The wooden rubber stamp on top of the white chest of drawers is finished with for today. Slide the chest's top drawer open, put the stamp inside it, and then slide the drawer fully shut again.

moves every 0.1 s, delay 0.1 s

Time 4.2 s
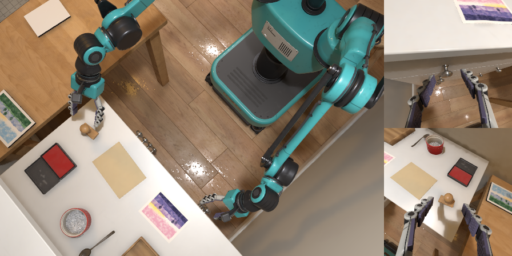C580 R415754305473581447411500545074e517677399 L516805229442580483436469570066e593689307

L492511497
hold
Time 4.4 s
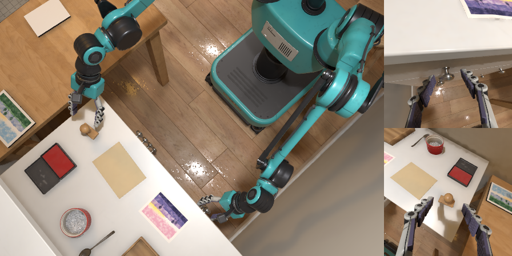C580 R415754305473581447411500545074e517677399 L514806228442580482436469571066e592692306

hold
L500499501500500500460
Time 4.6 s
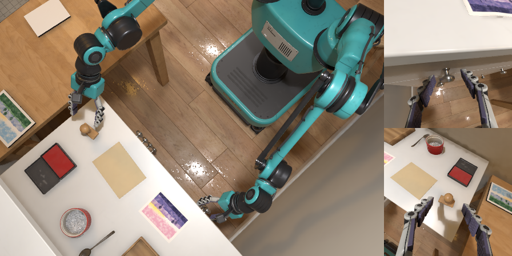C580 R416754305473581447411500545074e517677399 L514807228442580482436469571066e592692306

L500499501500500500460
L500499500500500500460
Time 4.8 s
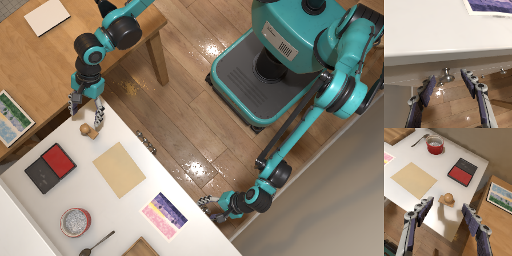C580 R416754305473581447411500545074e517677399 L514807228442580482436469571054e591692306

L500498500500500500460
L500498501500500500467
